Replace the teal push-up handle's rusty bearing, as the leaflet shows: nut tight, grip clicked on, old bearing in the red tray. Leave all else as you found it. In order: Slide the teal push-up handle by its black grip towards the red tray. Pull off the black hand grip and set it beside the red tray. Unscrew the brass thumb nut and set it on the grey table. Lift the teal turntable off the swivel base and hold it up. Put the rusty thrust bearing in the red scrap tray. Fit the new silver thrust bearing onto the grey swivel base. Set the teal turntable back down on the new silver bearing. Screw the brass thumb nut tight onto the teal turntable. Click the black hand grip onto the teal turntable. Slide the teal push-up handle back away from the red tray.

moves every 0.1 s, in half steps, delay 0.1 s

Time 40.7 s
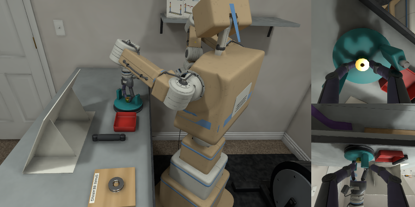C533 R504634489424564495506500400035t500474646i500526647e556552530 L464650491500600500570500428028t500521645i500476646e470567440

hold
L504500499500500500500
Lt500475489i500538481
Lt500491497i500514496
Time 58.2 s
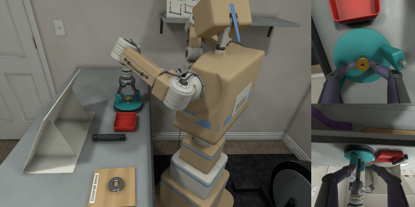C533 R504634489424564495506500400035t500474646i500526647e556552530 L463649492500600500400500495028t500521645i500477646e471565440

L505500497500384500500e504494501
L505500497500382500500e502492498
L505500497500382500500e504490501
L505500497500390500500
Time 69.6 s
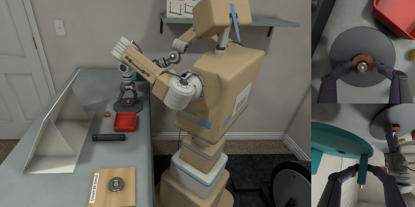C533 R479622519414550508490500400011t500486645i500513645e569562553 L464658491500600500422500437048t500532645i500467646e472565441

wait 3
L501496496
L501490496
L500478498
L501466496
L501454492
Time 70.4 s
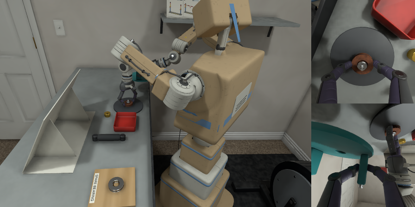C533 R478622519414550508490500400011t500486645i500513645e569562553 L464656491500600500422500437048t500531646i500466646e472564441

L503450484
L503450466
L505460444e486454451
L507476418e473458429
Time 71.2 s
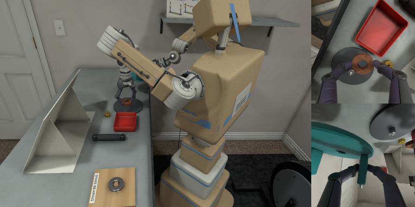C533 R478622519414550508490500400011t500486645i500513645e569562553 L465643466500600500422500437048t500532646i500467646e462551414

L505508418e485494431
L504508440
L504506462
L505502483
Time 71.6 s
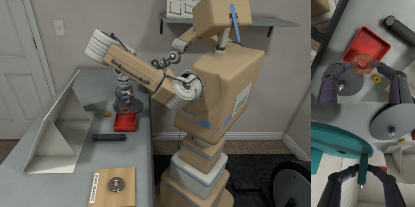C533 R478622518414550508490500400011t500486645i500514645e569562553 L465644452500600500422500437048t500532646i500467646e459551403

L505500495
hold
hold
hold
hold
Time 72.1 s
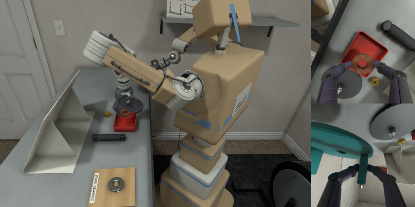C533 R478622518414550508490500400011t500486645i500514645e569562553 L466644449500600500422500437048t500532646i500467646e459551401

L502500500
Rt500533478i500457471 L502500502
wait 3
L502510498
L502524498
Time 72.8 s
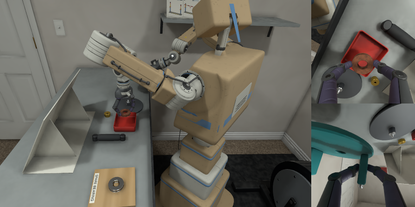C533 R478622518414550508490500400011t500486645i500514645e569562553 L465644450500600500422500437048t500532646i500467646e458551402

L503542496
L501554496
L501556494e485540508
L503550496e485538504
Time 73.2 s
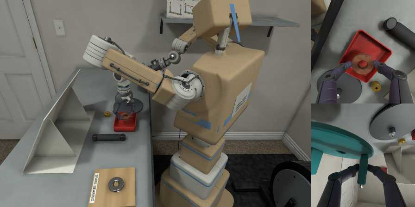C533 R478622518414550508490500400011t500486645i500514645e569562553 L465653449500600500422500437048t500532646i500467646e456558404

L503536496
L502520498
L502508500
hold
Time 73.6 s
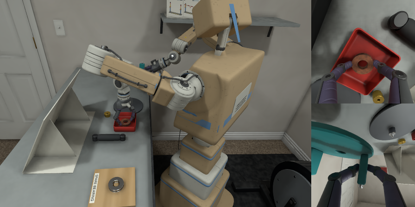C533 R478622518414550508490500400011t500486645i500514645e569562553 L465660449501600500422500437048t500532646i500467646e454562404

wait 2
Lt500493499i500513498
L502502498t500501500i500501500
Lt500502500i500498500
Lt500504500i500496500
Lt500506500i500494500
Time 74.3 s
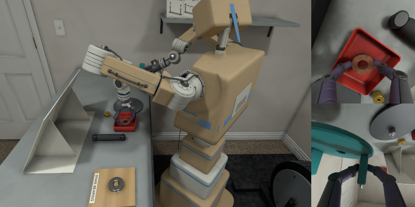C533 R478622518414550508490500400011t500486645i500514645e569562553 L465660449500600500422500437053t500534646i500465646e454563405

Lt500506500
L502496500t500503500i500497500
L502490500
L502474498
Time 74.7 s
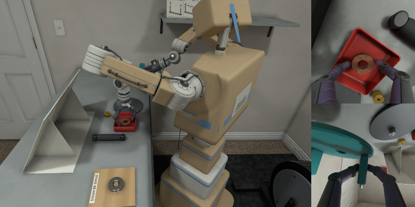C533 R478622518414550508490500400011t500486645i500514645e569562553 L465659449500600500422500437063t500540646i500460646e454562404

L501460496500498502500t500502500i500498500
L492452487500492500500
L478452472500486500500
L457460453500476500500
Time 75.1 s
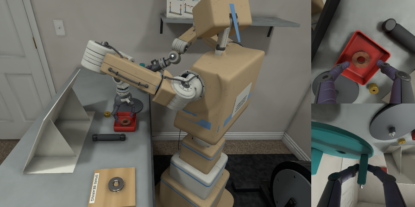C533 R478622518414550508490500400011t500486645i500514645e569562553 L464651447500600500425500434066t500541646i500459646e455558401

L441472436500468500500e506486426
L431484424500462500500e507496422
L428490419500460500500e506504424
L433494424498462502500e506508438
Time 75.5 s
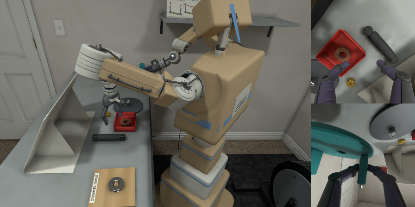C533 R478622518414550508490500400011t500486645i500514645e569562553 L451645434500600501442501419066t500542646i500459646e456556385

L442496434498466502500e508506453
L459498453498476502500
L476498472500486502500
Rt500534477i500457472 L490498486500492502500
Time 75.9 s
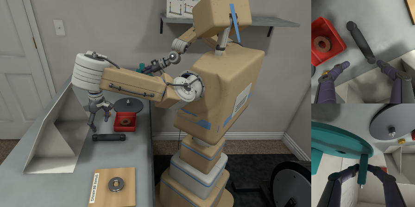C533 R478622518414550508490500400011t500486645i500514645e569562553 L440644422501600500460501408066t500542646i500459646e457559374

hold
hold
hold
hold
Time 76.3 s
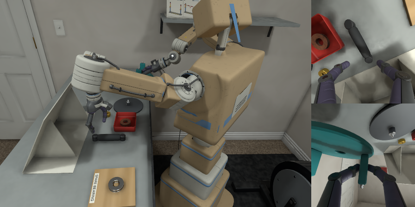C533 R478622518414550508490500400011t500487645i500514646e569562553 L439644420500600500462500407066t500542646i500459646e457560372

hold
B500500507
B500500521
B499499537
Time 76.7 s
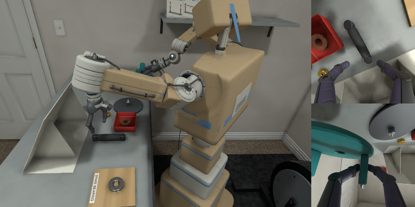C533 R477622517414550507492500400011t500487645i500514646e568562553 L439644419500600500463500407066t500542646i500459646e458560372

B499499550
B499499560
B499500569
B499499575
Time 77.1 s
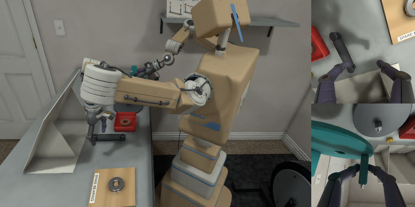C533 R466622499414550492510500400011t500487645i500514646e548562550 L446644395500600500481500402066t500542646i500459646e473560351

B499499576
Rt500532478i500456470 B499499574
B499500568
B499500560
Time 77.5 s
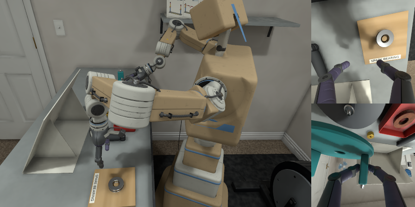C533 R458622478417550476528500404011t500487645i500514646e531562545 L458644372500600500499500400066t500542646i500459646e490560336

B499499549
B499499537
B499500521
hold
